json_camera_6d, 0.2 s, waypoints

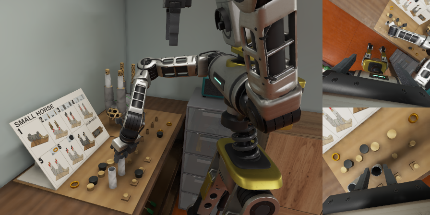R -167 206 923, -31 75 59, 64 -29 71, 38. L 27 -186 596, -3 92 40, -5 -40 91, 110. Base. Camera 648, 3 -92 -40
{"right": {"position": [-0.167, 0.206, 0.923], "rotation": [-0.699, -0.599, 0.389, 0.642, -0.287, 0.711], "gripper": 0.038}, "left": {"position": [0.027, -0.186, 0.596], "rotation": [-0.998, -0.011, -0.057, -0.048, -0.401, 0.915], "gripper": 0.110}, "base": [0.000, 0.000, 0.000]}

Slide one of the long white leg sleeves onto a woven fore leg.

{"right": {"position": [-0.168, 0.219, 0.929], "rotation": [-0.698, -0.601, 0.389, 0.643, -0.286, 0.711], "gripper": 0.035}, "left": {"position": [0.027, -0.186, 0.596], "rotation": [-0.998, -0.011, -0.057, -0.048, -0.401, 0.915], "gripper": 0.110}, "base": [0.000, 0.000, 0.000]}
